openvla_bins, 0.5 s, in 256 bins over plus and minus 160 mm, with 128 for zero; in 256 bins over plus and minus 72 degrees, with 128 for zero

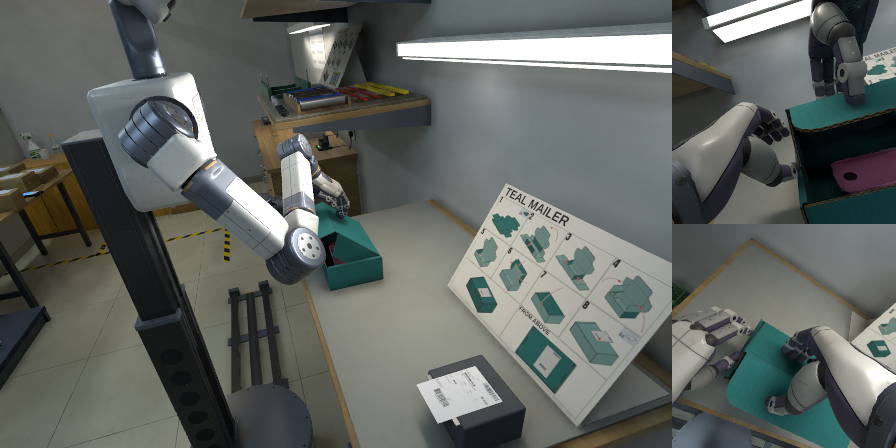R -30 -38 1098, -11 83 54, 97 -2 23, 69, tips 14 5 124, 21 89 125, 4 88 126, -13 89 122, -27 87 110. L -20 -30 1196, 82 57 5, -57 82 11, 42, tips 15 -18 125, 21 -75 125, 4 -75 125, -12 -76 121, -28 -77 109. Base. Camera 1540, -11 -89 -45

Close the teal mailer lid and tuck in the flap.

135 131 147 126 139 112 182 128 128 128 128 128 128 128 128 128 128 128 128 128 128 128 130 140 131 128 130 129 110 129 128 128 128 128 128 128 128 128 128 128 128 128 128 128 128 128 128
